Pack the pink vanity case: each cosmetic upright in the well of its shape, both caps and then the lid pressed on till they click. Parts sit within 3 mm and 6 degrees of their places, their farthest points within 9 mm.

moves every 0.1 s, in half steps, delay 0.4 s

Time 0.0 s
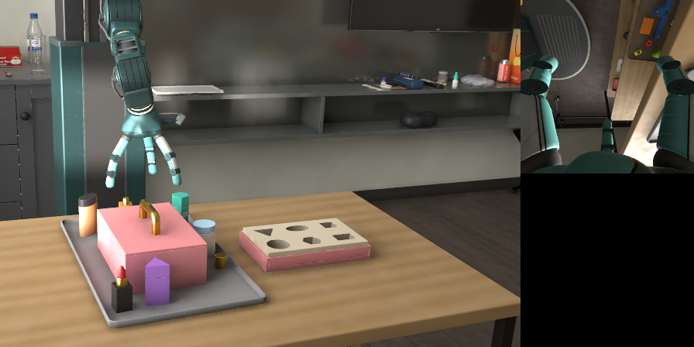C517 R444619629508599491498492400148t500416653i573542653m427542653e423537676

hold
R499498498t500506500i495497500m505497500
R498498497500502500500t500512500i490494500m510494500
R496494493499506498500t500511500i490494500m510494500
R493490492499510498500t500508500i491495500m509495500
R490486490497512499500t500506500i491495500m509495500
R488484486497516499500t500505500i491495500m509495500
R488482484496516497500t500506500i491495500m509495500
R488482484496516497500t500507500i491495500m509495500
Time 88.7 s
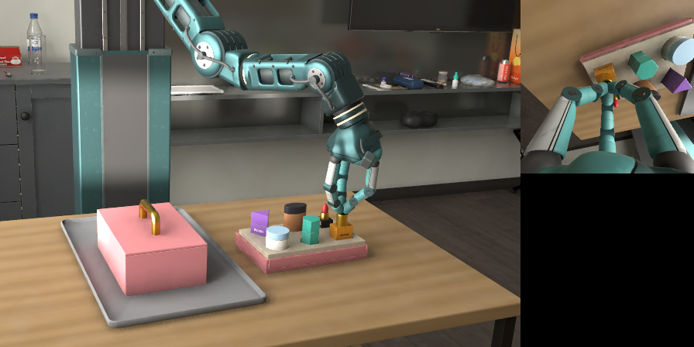C517 R544605553491599505409490540000t500494651i507504652m494504652e484546601

R502498495t500489502i505503501
R501500493t500498501
R501500493t500503500
R500502496
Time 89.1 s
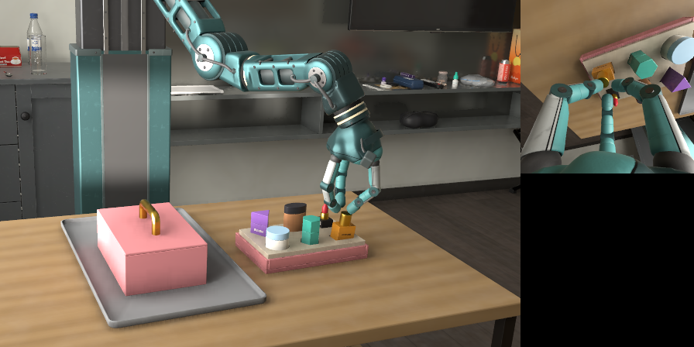C517 R544604553491599506409489540020t500481652i516509652m484509652e484546601

R499508498i499500500
R500516500
R500520500t500503500i498499500m502499500
R500518500t500505500i496498500m504498500
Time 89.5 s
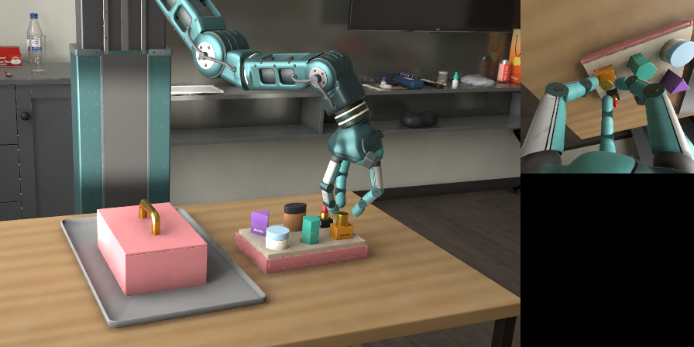C517 R544604552491599506409489540027t500477653i519511652m482510652e484545600

R500514500t500505500i496498500
Rt500505500i496497500m504498500
Rt500501500i496497500m499500500
Rt500502499i498499499m502499499
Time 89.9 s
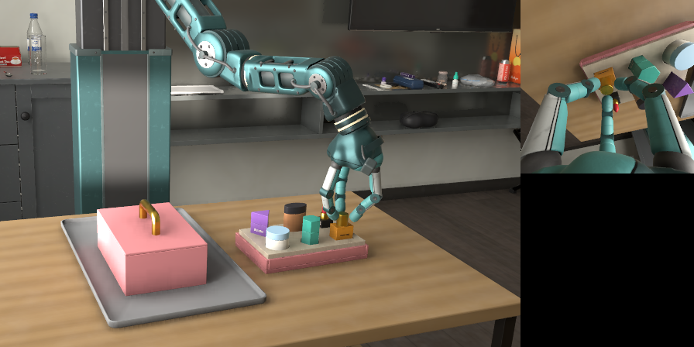C517 R544607552491599506409489540024t500480653i518510652m483510652e485545600

Rt500506497i494496496m508496496
R500502500t500509495i491495494m512493494
Rt500508496i491495495
hold
R500494500m510494495
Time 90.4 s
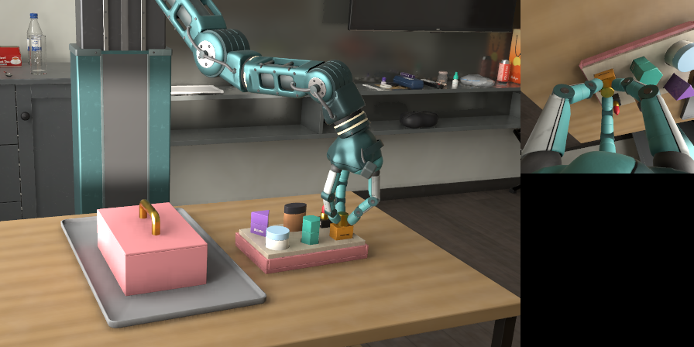C517 R544608552491599506409489540018t500483653i514508653m484509653e485545600

R500490500
R500486500
R500488500
R500492500
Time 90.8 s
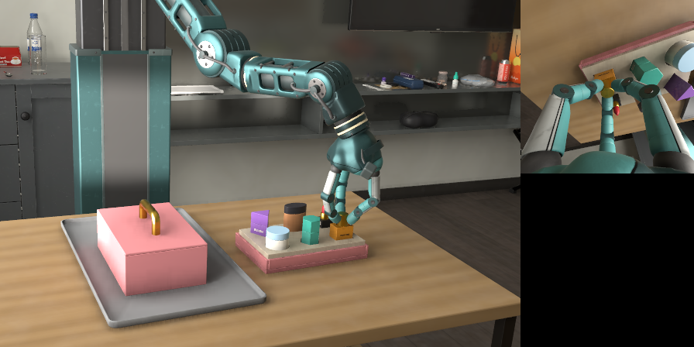C517 R544609552491599506409489540016t500485652i514508652m485509652e485545600

R500496500
Rt500509496i489494494m512493493
Rt500510496i488493494m514492493
Rt500511495i487493493
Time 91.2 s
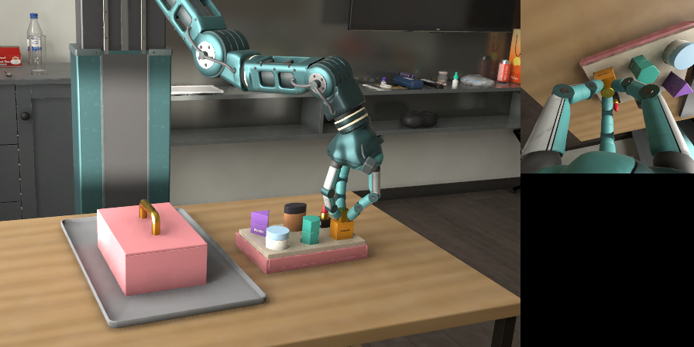C517 R544606552491599506409489540016t500485652i514508652m485509652e484545600

R500504500i487493493m514492493
R500510500i487493493
R500512500i487493493
R500510500
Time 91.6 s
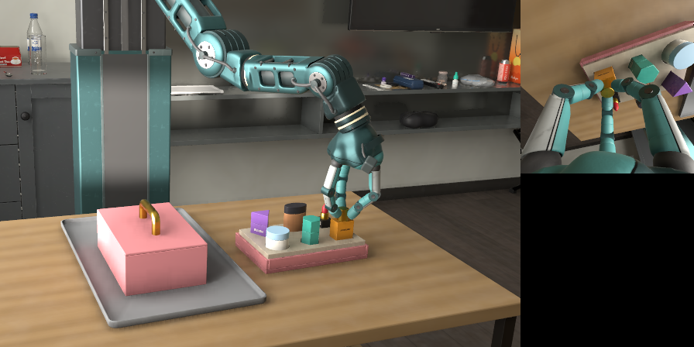C517 R544606552491599506409489540016t500485652i514508652m485509652e484545600

R500506500
Rt500508496i490495495m511494494
R500500500t500503499i497498499m504498499
Rt500499500i501500500m499500500
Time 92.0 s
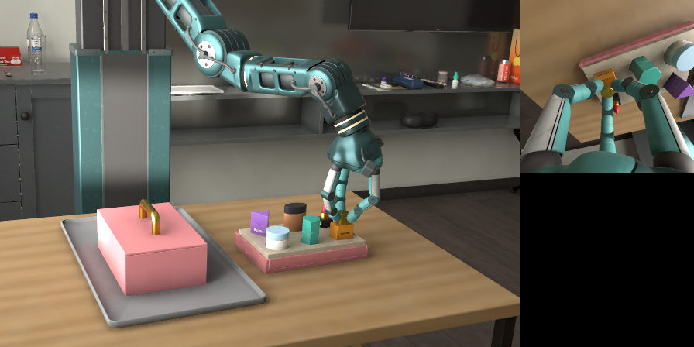C517 R544608552491599506409489540016t500485652i514508652m485509652e485545600

Rt500499500m499501500
Rt500498500i501501500m499501500
Rt500498500i502501500m498501500
Rt500496500i504502500m496502500
Rm497501500
Rt500497500
hold
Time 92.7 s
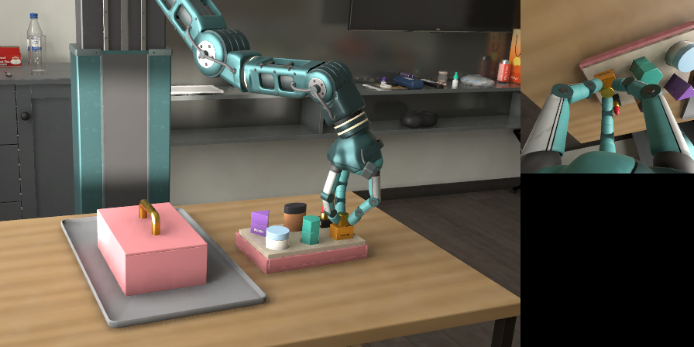C517 R544609552491599506409489540020t500482653i515509652m483510653e485545600

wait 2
R500498500
R500492500
R498484501i501500500
R492472502
R485462502499498498500
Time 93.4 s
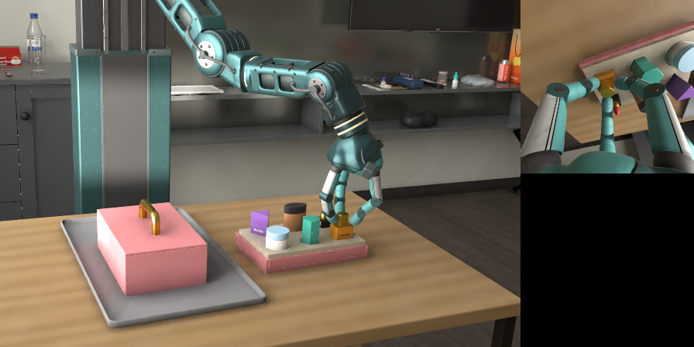C517 R544609552491599506409489540028t500478653i519511652m480511653e485545600

R463464504494494497500
R440474511491492496500t500497500i502501500m498501500
R413488517490490494500t500493500i506503500m494503500
R396498519487488493500
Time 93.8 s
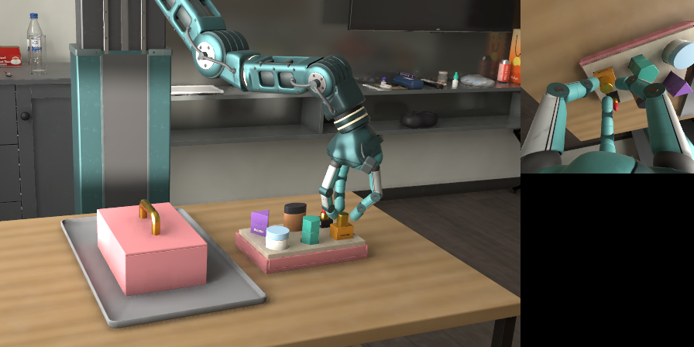C517 R544605552491599506409489540028t500478653i519511652m480511653e484546600

R388508521484486493500
R387510520484484493500
R387510520485484494500
R388508521485486494500
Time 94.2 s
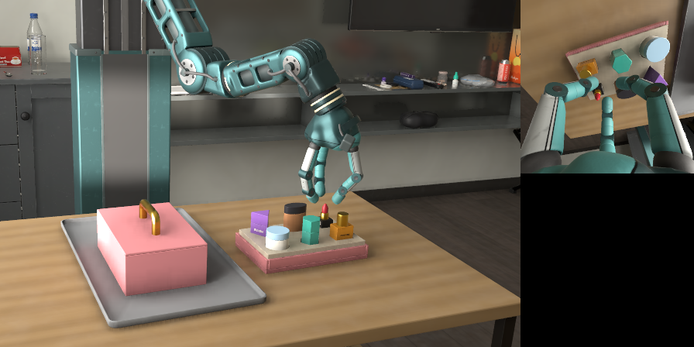C517 R532599554495600499407495535034t500474653i522512652m478512653e473556606

R388508521484486493500
R387510520484486493500
R386510518484486493500
R387510520485486494500
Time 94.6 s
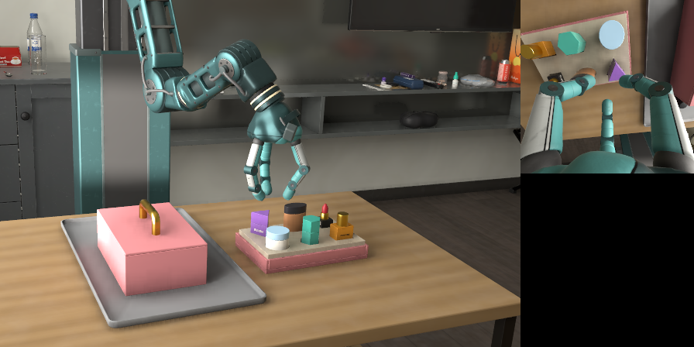C517 R508601558501599487403504525042t500471653i525515652m475515653e454569619

R389510519485486494500
R393510518485486494500
R406518516487488493500
R424526512490490494500
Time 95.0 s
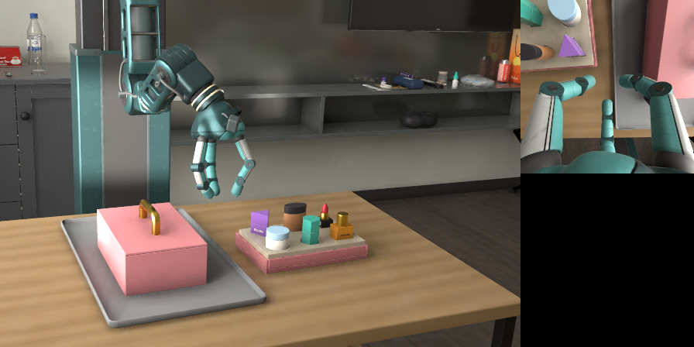C517 R484602562509597476402513514042t500471653i525515652m475515653e440573636

R451532507494494497500
R473534501496498500500
R490528499
R497516499
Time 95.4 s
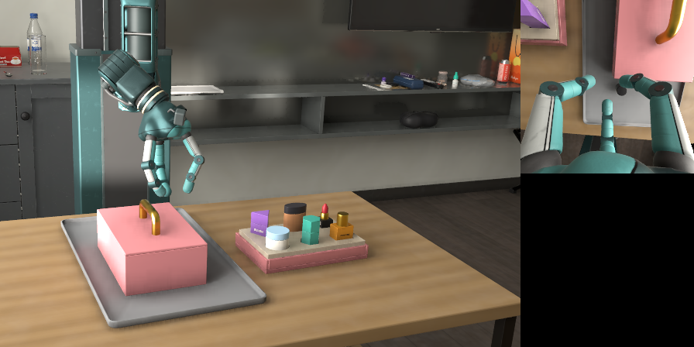C517 R462605566518593467402519502042t500471653i525515652m475515653e437574648

R499506498
hold
hold
hold
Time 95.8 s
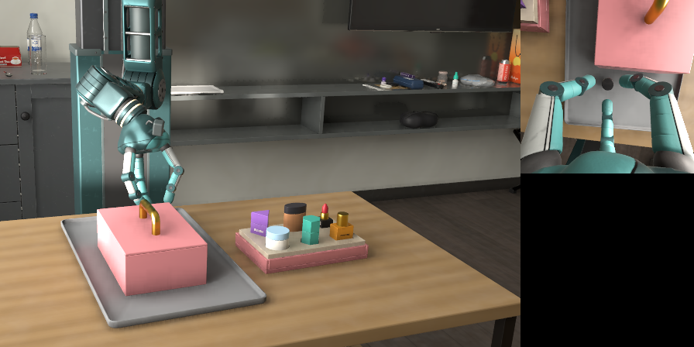C517 R455611567520591464402521498042t500471653i525515652m475515653e439574651

R502506499
R502512499
R502518499
R501524497t500503500i498499500m503498500
R501526497t500505500i496498500m505497500
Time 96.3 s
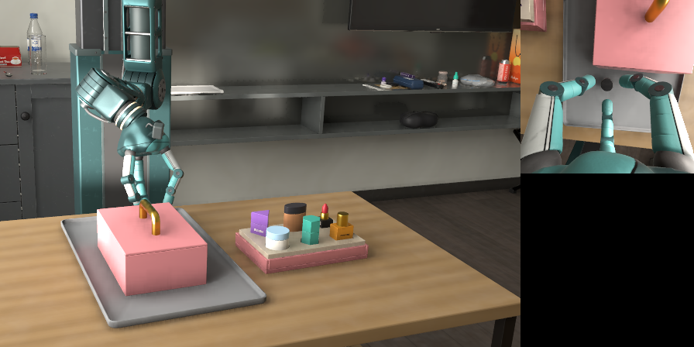C517 R455612566520591464402521499042t500471653i525515652m475515653e439574651

R501522497500498500500t500505500i496498500
R501514497t500505500i496498500m505497500
R501508497t500505500i496498500m505497500
R502504499t500505500i496498500m505497500
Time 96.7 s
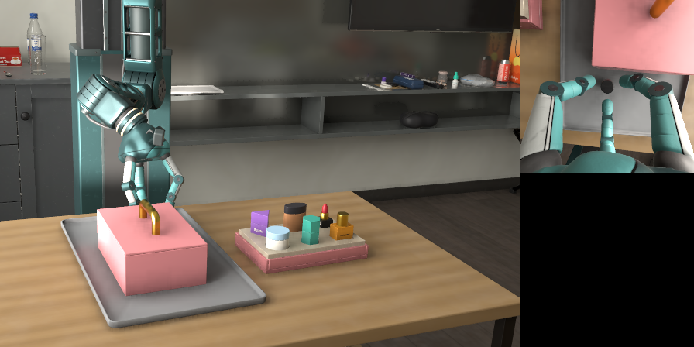C517 R455616566520591464402521499041t500471653i525514652m475514653e438574651

Rt500505500i496498500m505497500
Rt500505500i496497500m505497500
Rt500501499i499499499m502499499
Rt500505497i494496497m507496496
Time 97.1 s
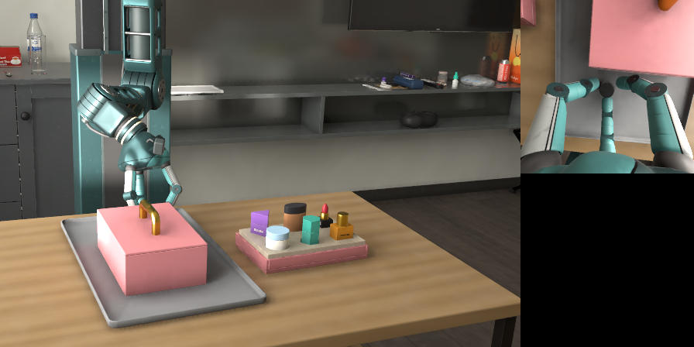C517 R455619566520591464402521498028t500478653i520512652m481511653e438574651

Rt500509495i489493494m512493493
Rt500511495i486492493m514492492
hold
R500498500t500506498i491495496m509495496
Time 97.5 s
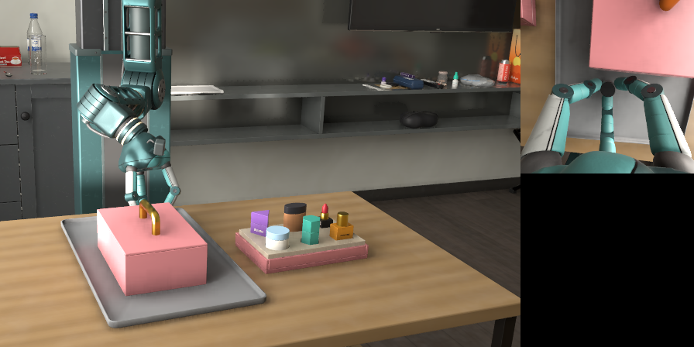C517 R456619566520591464402521498022t500482653i518510653m484509654e438574651

R500492500
R500482500
R500466500t500507497m509495495
R500456500
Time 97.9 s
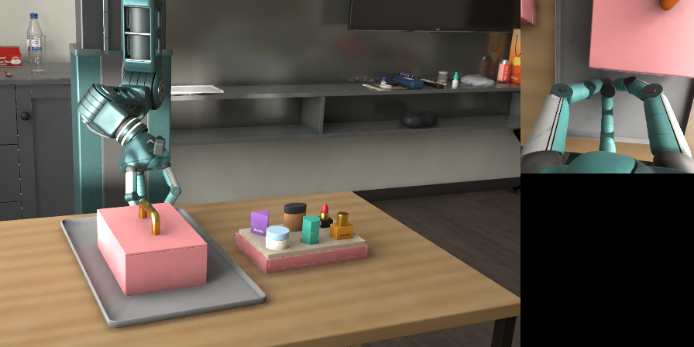C517 R456619566520591464402521498018t500483652i517510652m486508652e438574651

R500462500
R499474498
R499486498
hold
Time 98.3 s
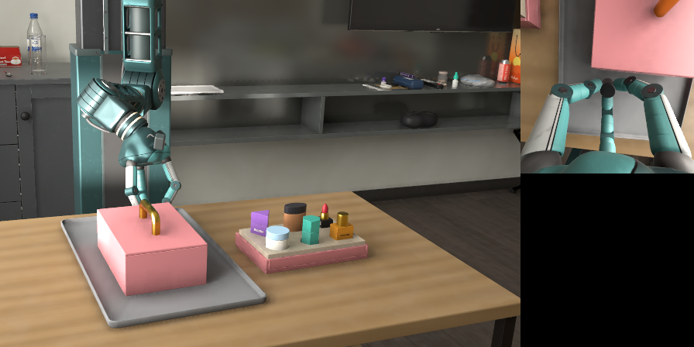C517 R456615566520591464402521498019t500483652i517510652m486508652e438574650

hold
hold
R500494500
R500484500
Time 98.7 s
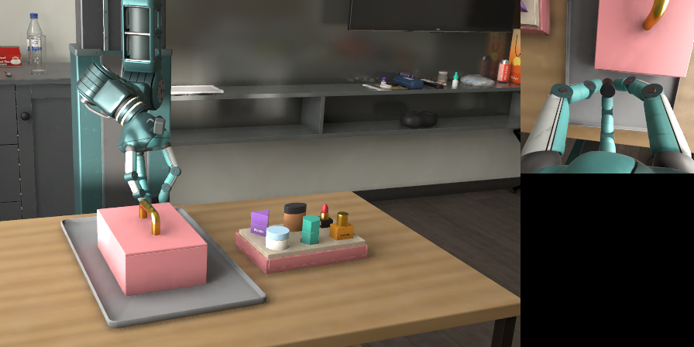C517 R455609566520591464402521498019t500483652i517510652m486508652e438574649

R502470499
R505458502501502502500
R522454502
R539458501503504501500
R564470501503508501500
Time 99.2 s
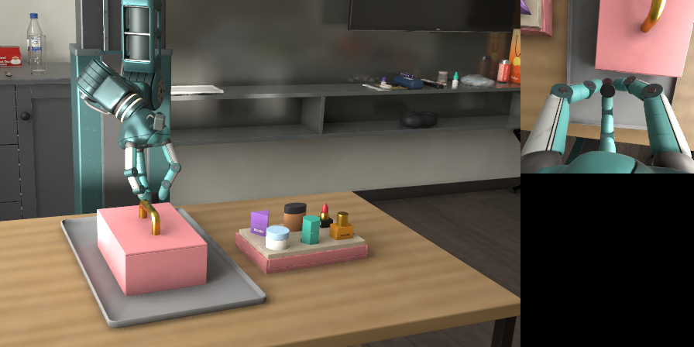C517 R455607566520591464402521498019t500483652i517510652m486508652e438574649

R586482502504512500500
R600492503504512500500
R608496501505512502500t500508496i491493495m510494494
R611498502505512502500t500509496i489493495m511493494
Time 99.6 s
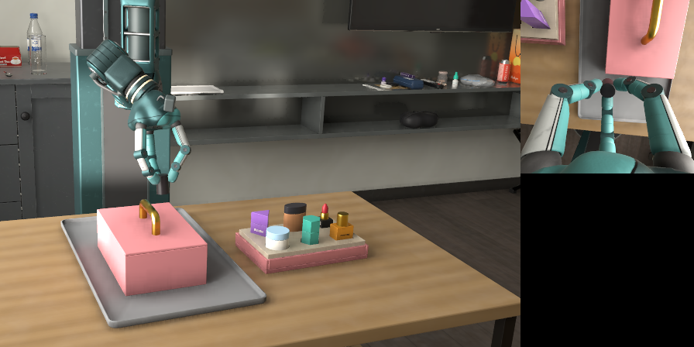C517 R461598566518592465402520501019t500483652i517510652m486508652e437574647

R609498503503514501500t500510496i488492494m513493493
R609498503503514501500i488492494
R609498503504512500500i488492494
R609498503504512500500i488492494
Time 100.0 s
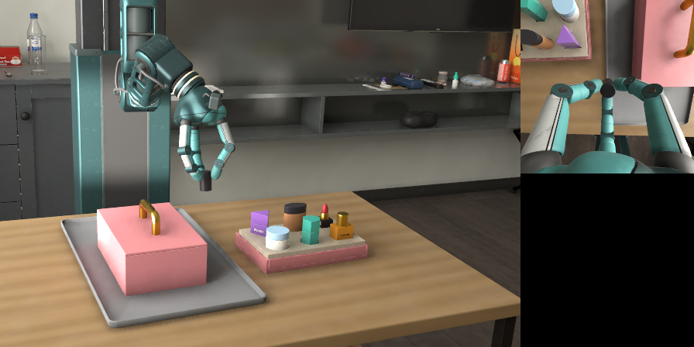C517 R483596566514593467402518510018t500483652i517510652m486508652e437574644

R609498503505514502500
R608498501505514502500
R605498503504512500500
R591504502504510500500i488492493
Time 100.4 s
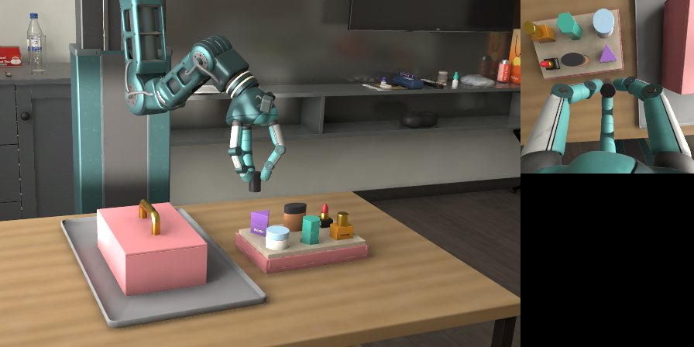C517 R506596567509595469403516520018t500483652i516510652m486508652e444573635

R573508503503508501500
R547514501502506499500i488492494
R523516501
R509514500t500508496i491493495m511494494
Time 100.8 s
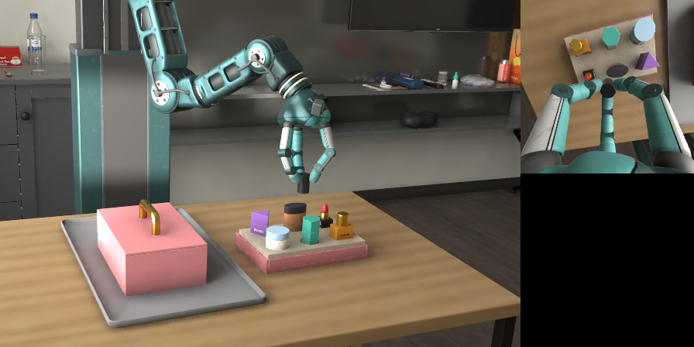C517 R529596567505596472406514530018t500483652i516510652m486508652e459569626

R502508499t500506497i492494496m508495495
Ri492494496
Ri492494496
R500500500t500507497i492494496m509495496
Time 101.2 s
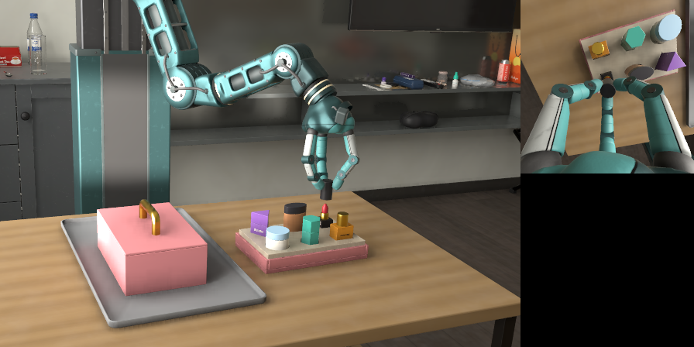C517 R538599568504596473407513534018t500483652i516509652m486508652e467566624

Ri492494496
R500502500i492494496
Ri492494496
R497506499i493494496
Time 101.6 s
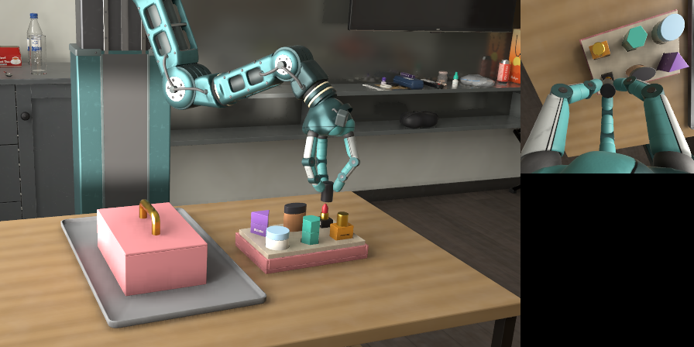C517 R538600567504596473407514534018t500483652i516510652m486508652e467566624

R497510499i493494496
R498516501i492494496
R498518501i492494496
R500520500i492494496
